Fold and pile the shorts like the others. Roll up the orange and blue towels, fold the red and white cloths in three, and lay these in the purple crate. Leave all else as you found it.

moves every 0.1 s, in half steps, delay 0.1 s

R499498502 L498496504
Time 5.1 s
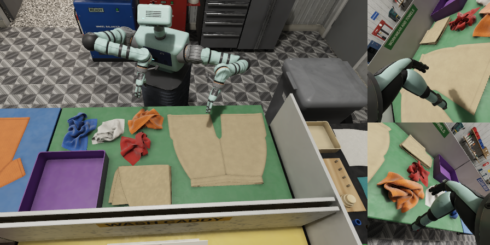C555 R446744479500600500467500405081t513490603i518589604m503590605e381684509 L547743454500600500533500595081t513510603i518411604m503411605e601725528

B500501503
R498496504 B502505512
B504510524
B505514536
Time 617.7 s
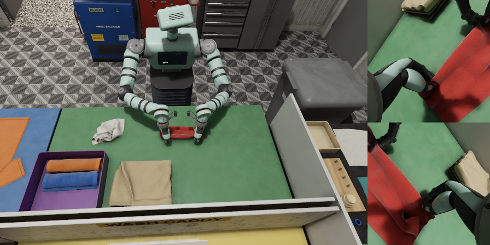C555 R486780421498595532519532407000t514535603i518547604m504546604e423744473 L529780424498595532506468595003t513466603i517451604m504450604e573751491

R499464513497500501500 L501464512498500499500t501495498i500505499m500502500
R497462516489500499500 L499462517489500499500
R497462521485500499500 L498460523485500499500t500494498
R498460523485500499500 L500460524485500499500
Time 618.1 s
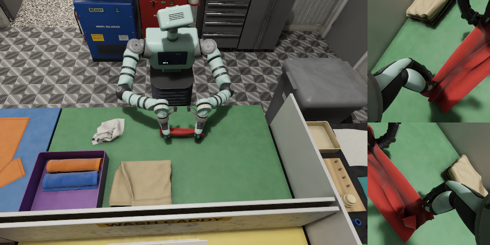C555 R485772424498596528519528406000t514535603i518547604m504546604e420741473 L529772427499596528506472596003t513466603i518452605m504450604e576748491

R498460523485500499500 L499460522485500499500i500505498
R500460520485500499500 L498460519485500499500
R500460513485500499500 L499458513485500499500
R498458508486500498500 L498458508485500499500
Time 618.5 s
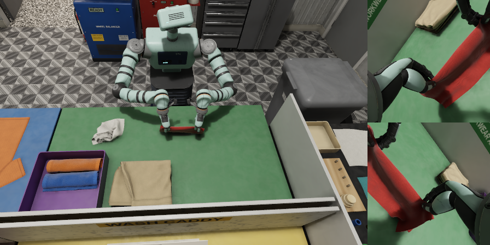C555 R485764427499599516519516403000t514535603i518547604m504546604e416739473 L529764430499599516506484599003t513466603i518452604m504450604e581747493

R497458505487500499500 L500458504487500499500m500502499
R498458504487500500500 L498458504487500499500
R499458502487500499500 L498460504487500499500
R499460502489500499500 L499460502489500499500
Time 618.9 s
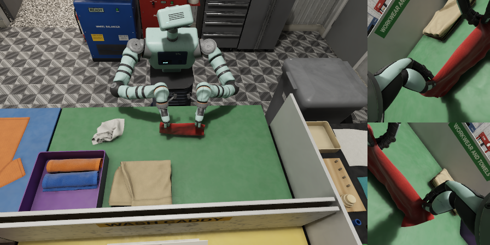C555 R485755428500600505519505402000t513535603i518547604m504546604e414735472 L529755431500600505506495600002t513466603i518452604m503450604e583744492

R499462502489500499500 L500462500489500499500
R500464500489500499500 L500464500489500499500
R501468498491500500500 L500466500489500499500e495498496
R501470498491500500500 L499468497491500500500
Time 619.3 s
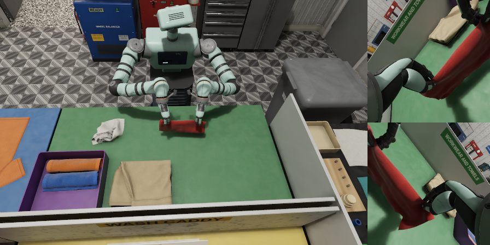C555 R485748427500600497519497402000t513535603i518547604m504546604e413731472 L529748430501600497506503600002t513466603i518452604m503450604e584741492

R499472497491500500500 L499472497491500500500
R498476499494500499500 L499476497
R499484502496500498500 L500486500496500500500
hold
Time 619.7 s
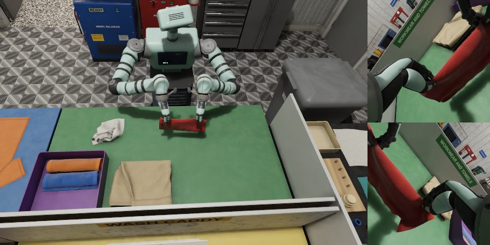C555 R485743426501600492519492402000t513536603i518547604m504546604e413729471 L529743429501600492506508600002t513466603i518452604m503450604e583739491

hold
hold
hold
L498496504
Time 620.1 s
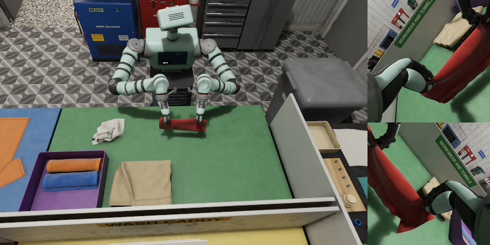C555 R485743426501600492519492402000t513536603i518547604m504546604e413729471 L529743429501600491506509599002t513466603i518452604m503450604e583739491

hold
hold
hold
hold
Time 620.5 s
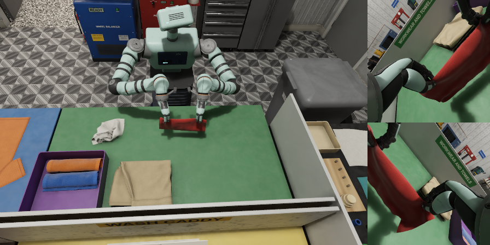C555 R485743426501600492519492402000t513536603i518547604m504546604e413729471 L529743429501600491506509599002t513466603i518452604m503450604e583739491

hold
hold
hold
hold
